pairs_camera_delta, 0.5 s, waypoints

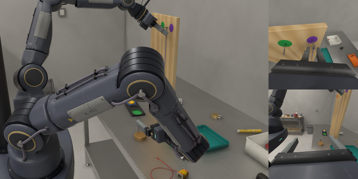R 71 102 985, -42 -25 87, 90 -23 37, 110. L 139 -263 1302, 79 53 30, 12 34 -93, 24. Camera 1433, 1 -94 -35

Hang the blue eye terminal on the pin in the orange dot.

L: position x=+0 y=+0 z=-1 rotation rx=+0.0 ry=+0.0 rz=-0.1 grip=-24
